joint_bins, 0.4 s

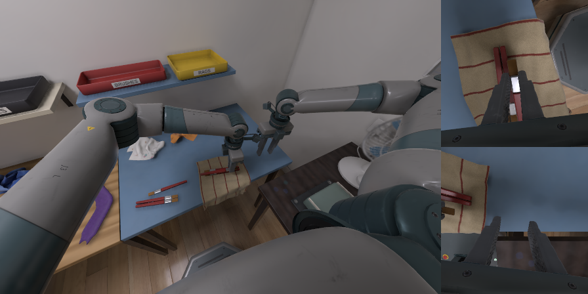R joints 100 74 -115 126 85 -72 59, 447 -390 112, 1 7 -100, -13 -99 -8, 46. L joints 88 -15 -108 84 90 -73 -1, 457 -225 59, 0 1 -100, -98 19 0, 15. Torso joints 708. Base. Head -23 49. Camera 127 -34 650, 60 -25 -76, -38 -92 0

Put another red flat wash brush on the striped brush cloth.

129 128 128 128 129 127 128 91 125 121 124 118 129 131 125 17 126 128 128 128 128 128
